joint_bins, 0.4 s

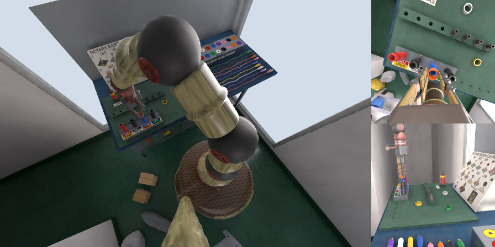R joints -23 9 31 99 0 41 0, 510 206 1003, 1 0 -100, 40 -92 0, 30. Torso joints 268. Camera 30 165 1736, 36 -20 -91, -48 -88 0

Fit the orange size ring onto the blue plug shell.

128 131 127 130 128 125 128 41 128
